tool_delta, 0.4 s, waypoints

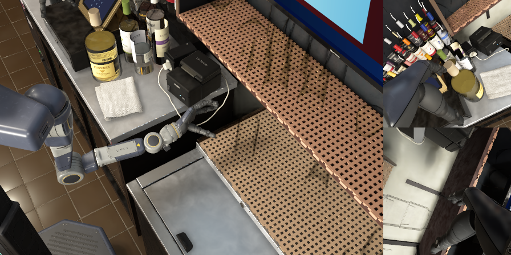R 72 1196 990, 100 3 -9, 10 -25 96, 96, tips 15 -12 123, 21 106 124, 4 106 125, -13 107 122, -28 104 102. L -493 933 1307, 12 99 -3, -86 8 -50, 96, tips 15 12 123, 21 -106 124, 4 -106 125, -13 -107 122, -28 -104 102. Camera 2258, -1 78 63, 100 1 0

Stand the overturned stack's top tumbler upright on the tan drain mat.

R546489547468484472500t500500500i500500500m500500500r500500500 L500500500500500500500
